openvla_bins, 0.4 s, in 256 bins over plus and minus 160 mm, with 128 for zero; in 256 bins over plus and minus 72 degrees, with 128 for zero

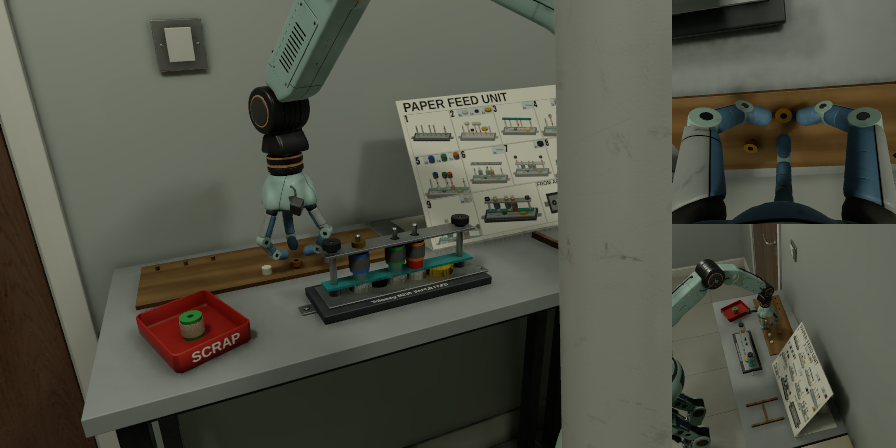R -71 53 828, 7 94 34, -96 -3 29, 31, tips 0 -24 132, 21 12 132, -20 11 132. Base. Camera 357, -7 -94 -34

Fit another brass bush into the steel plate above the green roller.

129 140 132 128 128 128 56 128 128 128 128 128 128 128 128 128 128 128 128
